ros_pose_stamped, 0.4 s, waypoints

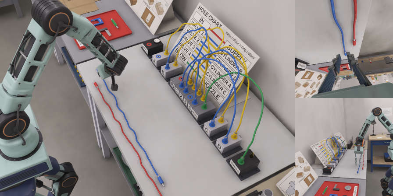R 443 274 66, 1 66 -75, -100 -7 -7, 24. Base. Camera 149 -757 1121, 29 58 -76, 90 -44 0
pose: {position: {x: 0.4434, y: 0.2738, z: 0.0660}, orientation: {x: -0.691, y: 0.630, z: 0.236, w: 0.265}}
gripper: {position: 0.0244}
base: {forward: 0.0000, left: 0.0000, turn_left: 0.000}

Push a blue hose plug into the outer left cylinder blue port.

pose: {position: {x: 0.4387, y: 0.2934, z: 0.0484}, orientation: {x: -0.660, y: 0.646, z: 0.268, w: 0.275}}
gripper: {position: 0.0250}
